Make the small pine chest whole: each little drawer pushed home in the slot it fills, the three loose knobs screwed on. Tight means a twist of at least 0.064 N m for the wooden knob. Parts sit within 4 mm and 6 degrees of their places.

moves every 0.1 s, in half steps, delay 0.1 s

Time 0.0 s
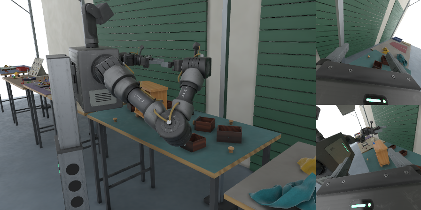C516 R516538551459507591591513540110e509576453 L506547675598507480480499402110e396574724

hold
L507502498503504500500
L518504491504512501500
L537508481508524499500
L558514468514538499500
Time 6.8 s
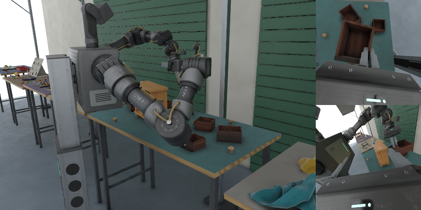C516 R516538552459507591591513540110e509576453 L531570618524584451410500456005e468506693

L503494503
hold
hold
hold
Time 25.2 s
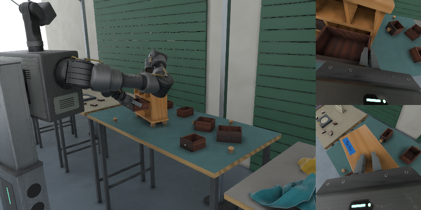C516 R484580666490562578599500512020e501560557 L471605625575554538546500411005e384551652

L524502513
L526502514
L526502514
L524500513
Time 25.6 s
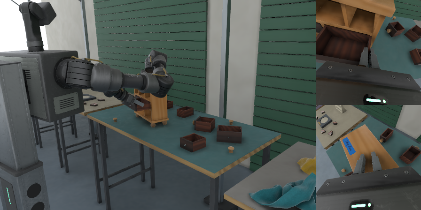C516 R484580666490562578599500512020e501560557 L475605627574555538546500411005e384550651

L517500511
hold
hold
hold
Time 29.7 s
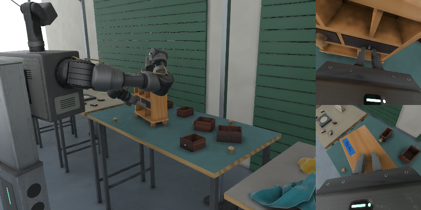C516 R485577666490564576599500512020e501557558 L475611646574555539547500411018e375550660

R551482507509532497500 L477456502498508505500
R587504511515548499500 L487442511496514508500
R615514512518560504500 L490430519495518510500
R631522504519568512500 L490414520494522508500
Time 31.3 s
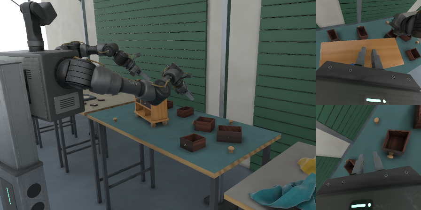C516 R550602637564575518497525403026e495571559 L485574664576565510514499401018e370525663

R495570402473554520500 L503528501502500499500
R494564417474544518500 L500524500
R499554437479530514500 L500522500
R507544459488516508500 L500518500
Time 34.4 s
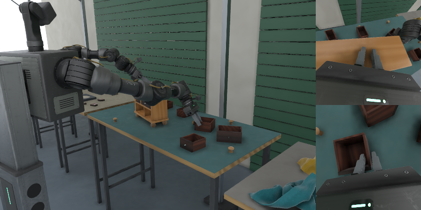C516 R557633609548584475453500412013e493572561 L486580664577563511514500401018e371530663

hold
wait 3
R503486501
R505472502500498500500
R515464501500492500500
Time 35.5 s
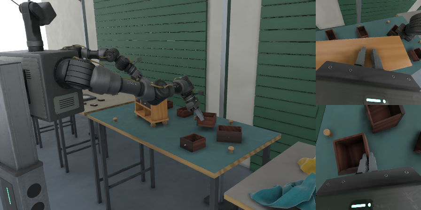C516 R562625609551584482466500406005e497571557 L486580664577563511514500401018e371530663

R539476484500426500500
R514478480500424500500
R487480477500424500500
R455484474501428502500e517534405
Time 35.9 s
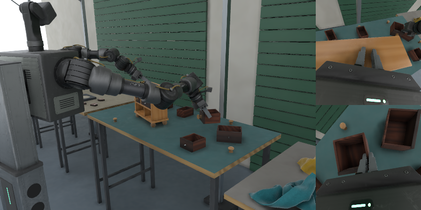C516 R570620605554584508515500401005e505571541 L486580664577563511513500401018e371530663

R427486469501432502500e511534405
R401490461500438500500e514518395
R381494458500446500500e520490389
R369504455499458503500e521470393
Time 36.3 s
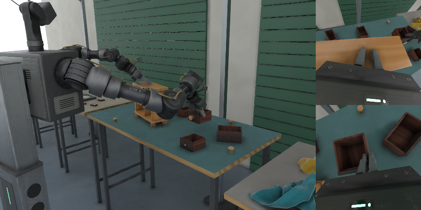C516 R553616597543583534563500422005e509576515 L486580664577563510513500401018e371530663

R366508459499468504500e520456408
R366510463499478504500e519450434
R366510469499484504500e516448462
R368512481499494503500e515452507
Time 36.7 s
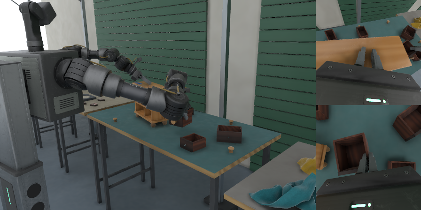C516 R530616589536583542577500436005e512569502 L486580664577563510513500401018e371531663

R371514495499502503500e516448552
R386512513501510502500e518434593
R408510527499514504500e510414624
R418508533499514503500e499402647
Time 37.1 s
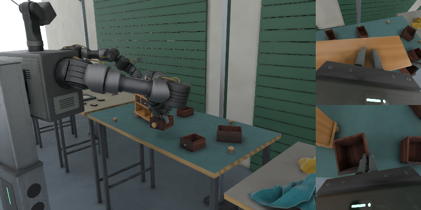C516 R505619587535584542577500436005e516559510 L486580664577563511513500401018e371530663

R419506546499518503500e470392683
R411506561498524501500e429390719 Le505498496
R409504579498528501500e389398729
R408502594499530498500e358406708
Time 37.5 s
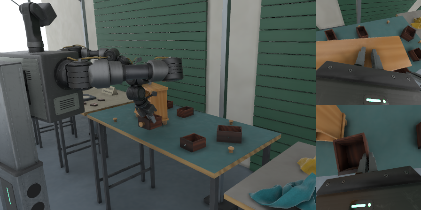C516 R488620595539584537568501427005e510538545 L486580664577563511513500401018e371530663

R414502597500530500500e349420666
R422500596500528500500e352432627
R439500584501522502500e384456584
R463502562501514502500e428486547
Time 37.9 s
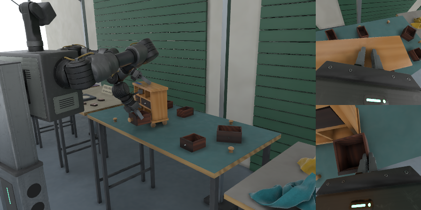C516 R470620614546584528552500415005e481522581 L485580664577563511513500401018e371530663

R492502543
R515502531501502502500
R521502518
hold
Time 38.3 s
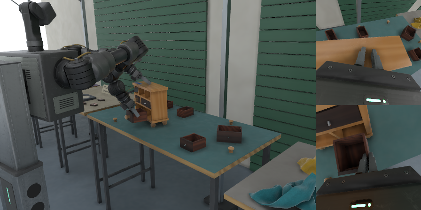C516 R467620624548584525546500411005e472520587 L486580664577563510513500401018e371530663

R503500503502500499500
hold
hold
R505502502
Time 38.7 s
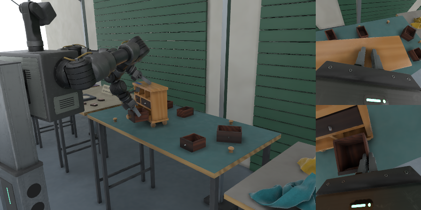C516 R468620625548584525546501411005e473520586 L486580664577563511513500401018e371530663

R510504503
R514506503
R517504505
R520502510
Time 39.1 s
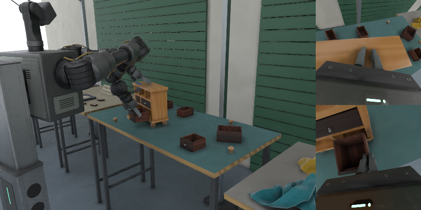C516 R469621625548584525546500411005e474521586 L486580664577563511513500401018e371530663

R526502512
R526502512
R524502513
R517502511
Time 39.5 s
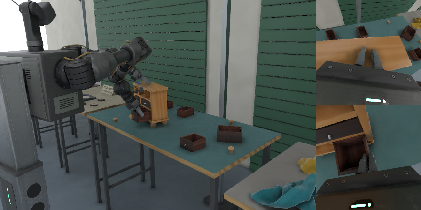C516 R473621627548584525546500411005e476521584 L486580664577563511513500401018e371530663

hold
hold
hold
R516502509
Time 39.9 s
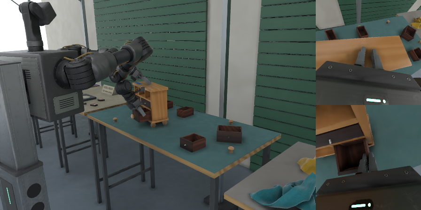C516 R475621627548584525546500411005e477521583 L486580664577563511513500401018e371530663

R529502515
R537502521
R535502521500500500513
R524502515
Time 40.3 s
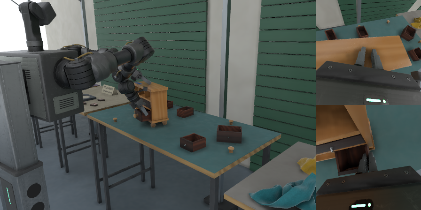C516 R479621630547585525546500411005e479522582 L486580664577563511513500401018e371530663

hold
hold
R501500502
R495488498
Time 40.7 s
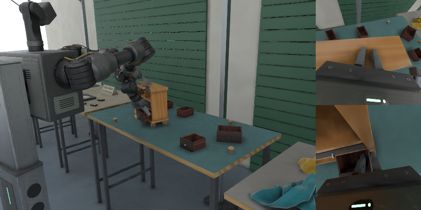C516 R482621631547584525546500411018e480522581 L486580664577563511513500401018e371530663

R485474495
R475458490e484460502
R465450491501500497512
R455464499505500490500
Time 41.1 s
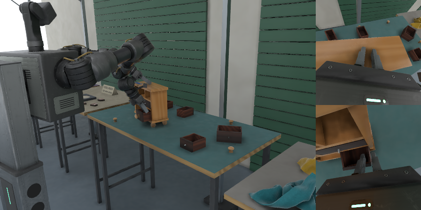C516 R478614629548584525546500411018e479517581 L486580664577563511513500401018e371530663

R444486509508500480522e416492551
R438504518512500474500e381500566
R437514520512500474503e364508566
R455534516508502480500e393534551
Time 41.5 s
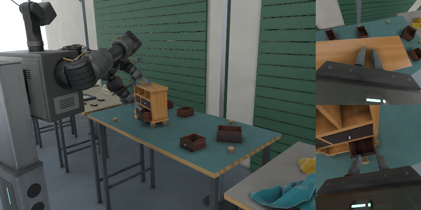C516 R466612631558575531547500412046e463514590 L486580664577563511513500401018e371530663

R478554510505502490500e437552533
R503568508502500495500
R518566508
R529546515e525548499
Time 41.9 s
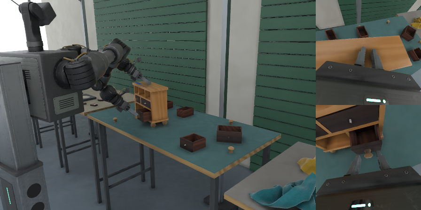C516 R462622633564569533546499411046e448523597 L486580664577563511513500401018e371530663

R538524523e545534490
R547508526
R554506527
R557504528e545508482
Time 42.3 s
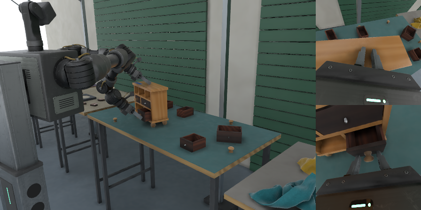C516 R469627637564569533546499411046e455530596 L485580664577563511513500401018e371530663

R552504528e546516481
R544504522
R536504517
hold
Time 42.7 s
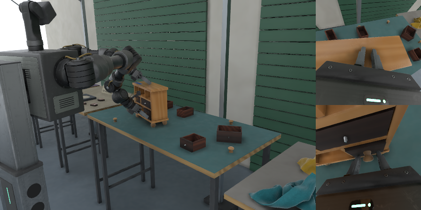C516 R478627641564570533546499411046e462532594 L486580664577563511513500401018e371529663

R511500507
hold
hold
hold
E492497
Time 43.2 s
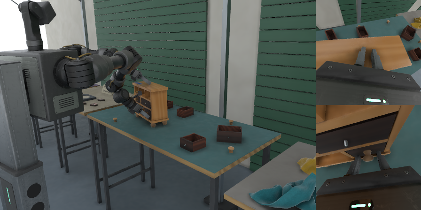C516 R478627642564570533546499411046e463533593 L486580664577563511513500401018e371529663

E470490
E446482
E434478
E445481
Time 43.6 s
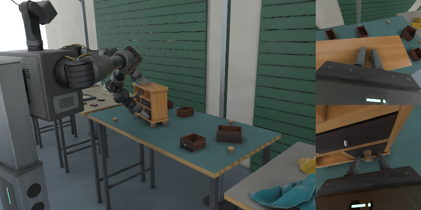C516 R478627642564570533546499411046e463533593 L485580664577563511513500401018e371529663

hold
hold
hold
hold
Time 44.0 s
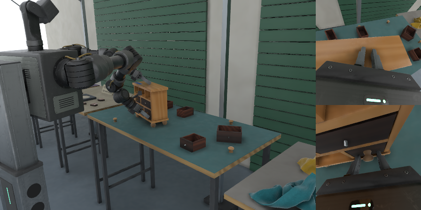C516 R478627642564570533546499411046e463533593 L486580664577563511513500401018e371529663

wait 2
R507500502
R495496496
R480492490 L501516502
R460486480500500503500
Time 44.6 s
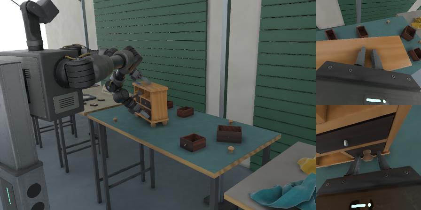C516 R478627641564569533546499411046e463532593 L486580664577563510513500401018e371529663

R456480471499498506500 L498514501
R475476459498496511500 L498512501
R505476449495492521500
R539472431491486532500 L504508499
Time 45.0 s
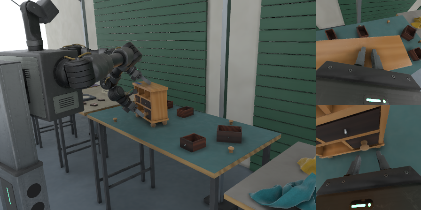C516 R471622634559573534548501412046e463528593 L485580664577563510513500401018e371529663

R561470415491482539500 L504504499
R578472410493480538500e667450332 L503500498
R587478413496480535495e653478310 L500496497
R596488421500480527500e635520299 L499492498
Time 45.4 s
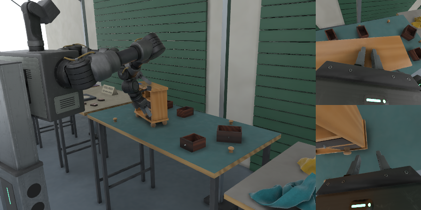C516 R484617618536586535557509419046e492517570 L486580664576564510513500401018e371529663

R604494428503480520490e609542298 L498488501
R610502434508478511500e579560305 L500488500
R614508438512478506495 L500486500
R619512442516476498500 L498484501
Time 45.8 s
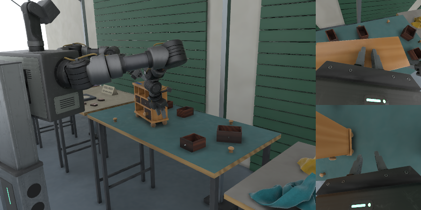C516 R504616604519589542567520428031e514523530 L486578664576564510513500401018e371528663

R617510446517474493495 L498484501
R616510444518472487500 L498488501
R617510443520470483500 L498488501
R618512440519470479500 L500490500
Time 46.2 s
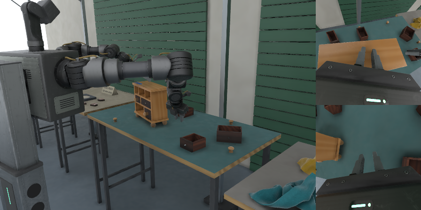C516 R528619592515582555579523444026e518532501 L486575664576564510513500401018e371526662

R616508439517472475500 L500490500
R615504437514474472500 L500492500
R612502437514478472500 L498492501
R608502438513482473500 L498494501
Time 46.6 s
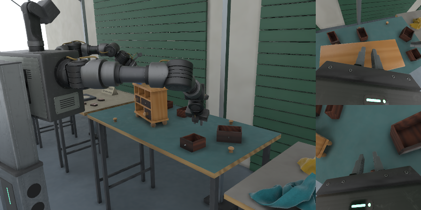C516 R552620580516573567592514463026e515538485 L486573664576564510513500401018e371524662

R597500443511488474500 L500496500
R574502462507492480500 L500496500
R550508483505496486500
R528514507 L498496501
